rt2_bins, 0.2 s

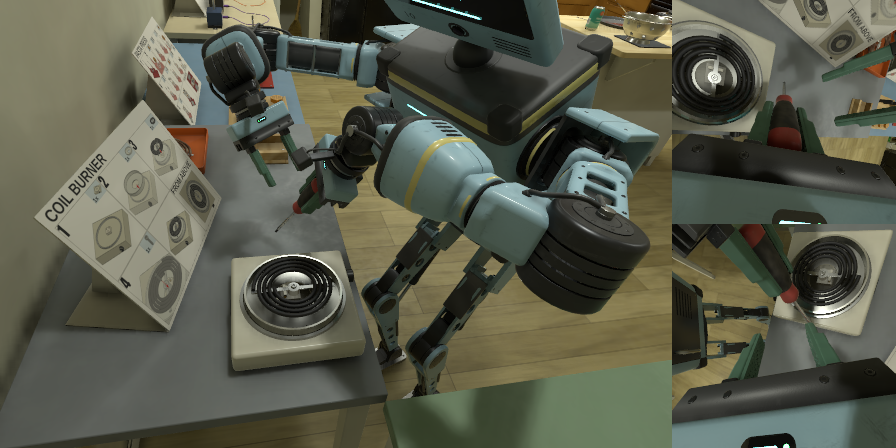R 446 -98 236, -24 54 -81, 97 9 -23, 55. L 442 -14 227, 21 -49 -85, -36 -85 40, 29. Base. Camera 762 506 681, -46 -61 -64, -84 54 8

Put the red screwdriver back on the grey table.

0 134 133 138 157 104 167 127 122 122 126 104 161 180 254 128 128 128
